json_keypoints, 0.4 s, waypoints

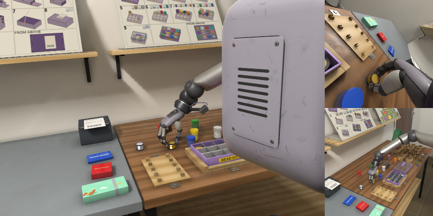R 551 -131 22, 0 0 -100, 28 96 0, 24, tips 13 20 104, 20 57 106, 6 56 105, -8 36 47. Base. Camera -136 309 367, 83 -50 -26, -53 -85 -7
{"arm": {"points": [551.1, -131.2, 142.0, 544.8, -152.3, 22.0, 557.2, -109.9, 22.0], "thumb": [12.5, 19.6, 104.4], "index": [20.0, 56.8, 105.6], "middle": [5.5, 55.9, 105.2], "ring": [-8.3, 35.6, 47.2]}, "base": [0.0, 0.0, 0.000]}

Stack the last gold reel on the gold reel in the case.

{"arm": {"points": [534.0, -136.3, 192.8, 529.8, -150.6, 72.8, 538.2, -121.8, 72.8], "thumb": [13.5, 29.2, 102.5], "index": [19.8, 52.1, 104.5], "middle": [5.4, 51.3, 103.5], "ring": [-8.3, 34.7, 48.0]}, "base": [-0.1, 0.1, 0.000]}
